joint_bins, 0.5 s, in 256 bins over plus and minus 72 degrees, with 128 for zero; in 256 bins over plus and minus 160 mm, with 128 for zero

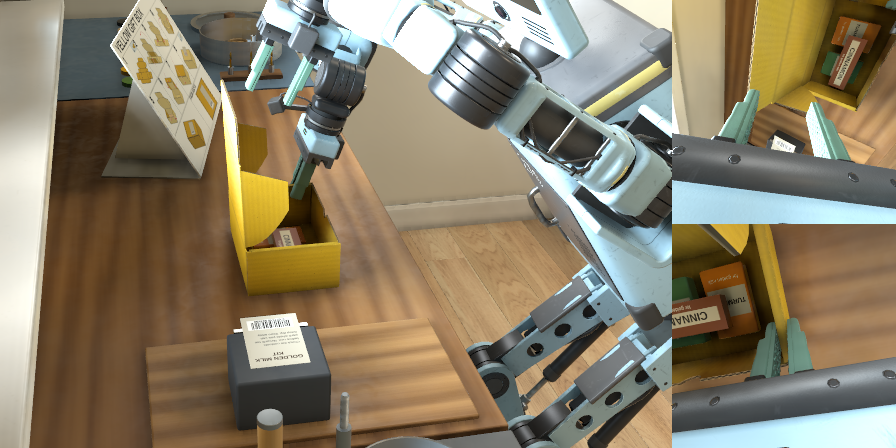R joints 150 33 -114 118 -95 69 -96, 512 -126 71, 34 0 -94, 2 -100 1, 9. L joints 158 11 -90 77 97 -94 -24, 576 21 315, 43 0 -90, -90 0 -43, 52. Torso joints 297. Base. Camera 768 1348 823, -19 -86 -48, -98 20 2

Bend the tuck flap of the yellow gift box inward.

128 128 128 128 128 128 128 18 121 122 126 111 122 131 117 85 128 128 128 128
